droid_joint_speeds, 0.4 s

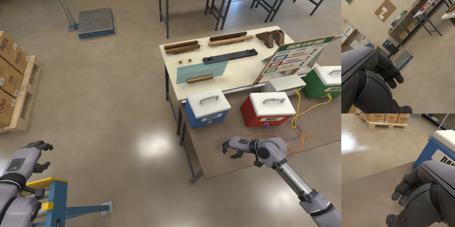R joints -19 43 108 68 -56 -26, 354 -363 869, -14 19 -97, 84 54 -1, 24, tips 15 27 124, 22 66 125, 5 66 125, -11 40 66, -27 38 59. L joints -12 46 126 20 -49 20, 490 394 1075, 38 8 -92, -92 17 -36, 40, tips 15 -19 124, 23 -75 126, 5 -74 125, -13 -75 122, -34 -75 110. Torso joints 563. Base. Head -15 60. Camera 224 -17 1659, 48 -13 -87, -26 -97 0

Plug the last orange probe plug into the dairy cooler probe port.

[0.41, 0.17, -0.75, 0.51, -0.21, -0.98, 0.75, 0.000, 0.000, 0.000, 0.000, 0.000, 0.000, 0.000, 0.000, 0.000, 0.000, 0.000, 0.000, 0.000, 0.000, 0.000, 0.00, -0.01, 0.00, 0.00, 0.00, -0.01, 0.58, 0.000, 0.000, 0.000, 0.000, 0.000, 0.000, 0.000, 0.000, 0.000, 0.000, 0.000, 0.000, 0.000, 0.000, 0.000, 0.000, 0.000, 0.000, 0.000, 0.00, 0.00]
